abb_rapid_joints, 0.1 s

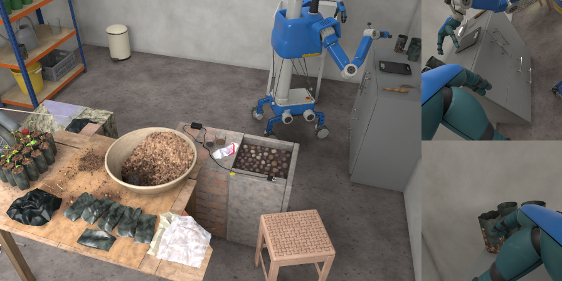R joints 18 47 2 133 44 -67 80, 560 -192 939, 42 71 -56, 90 -40 17, 96, tips 15 -9 124, 21 101 126, 4 104 126. L joints 36 78 -7 126 116 -83 -24, 400 204 936, 0 0 -100, -17 98 0, 96, tips 15 12 123, 21 -106 124, 4 -106 125. Torso joints 428. Base. Camera -1258 -2633 2137, 15 76 -63, 98 -19 0
T_ROB_R: MoveAbsJ [18.0,47.1,2.3,132.5,43.7,-66.7,80.0], vmax, fine, tool0;
T_ROB_R: g_MoveTo 96.0;
T_ROB_R: Set_thumb [15.2,-9.0,124.0];
T_ROB_R: Set_index [21.0,101.5,125.6];
T_ROB_R: Set_middle [4.4,103.5,125.7];
T_ROB_L: MoveAbsJ [36.3,77.5,-7.5,125.6,116.2,-82.5,-23.8], vmax, fine, tool0;
T_ROB_L: g_MoveTo 96.0;
T_ROB_L: Set_thumb [15.2,12.0,123.1];
T_ROB_L: Set_index [21.2,-105.7,124.2];
T_ROB_L: Set_middle [4.1,-106.2,125.3];
Set_torso [427.8];
Set_base [0.0,0.0,0.0];

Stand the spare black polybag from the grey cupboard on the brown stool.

T_ROB_R: MoveAbsJ [26.6,52.8,0.5,126.6,53.5,-69.2,71.9], vmax, fine, tool0;
T_ROB_R: Set_thumb [15.2,-9.2,124.7];
T_ROB_R: Set_index [21.1,102.9,125.5];
T_ROB_R: Set_middle [4.4,103.7,125.7];
Set_base [0.2,0.0,0.0];
